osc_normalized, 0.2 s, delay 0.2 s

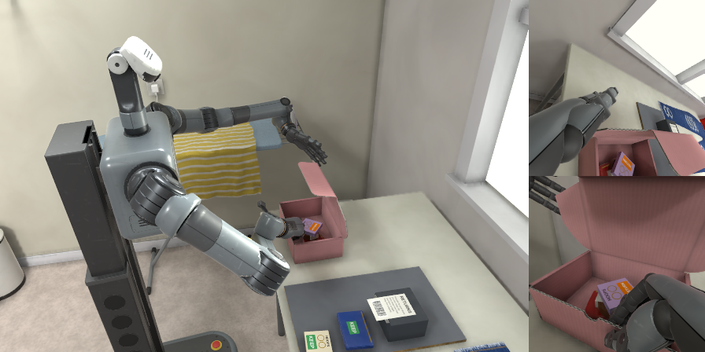R 475 97 76, -1 55 -84, 100 4 1, 0, tips 17 37 124, 24 54 125, 6 53 124, -13 51 121. L 603 331 250, -37 -90 -24, -87 24 44, 28, tips 59 -103 74, 33 -143 97, 6 -153 101, -22 -144 97. Base. Camera 159 -996 1034, 18 83 -53, 97 -24 -5

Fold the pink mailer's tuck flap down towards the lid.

[0.000, 0.000, 0.000, 0.000, 0.000, 0.000, 0.85, 0.000, -0.024, 0.001, 0.004, 0.026, 0.001, 0.000, 0.030, 0.004, -0.004, 0.024, -0.001, 0.000, 0.000, 0.000, 0.000, 0.000, 0.000, 0.42, 0.000, 0.000, 0.000, 0.000, 0.000, 0.000, 0.000, 0.000, 0.000, 0.000, 0.000, 0.000, 0.000, 0.000, 0.000]
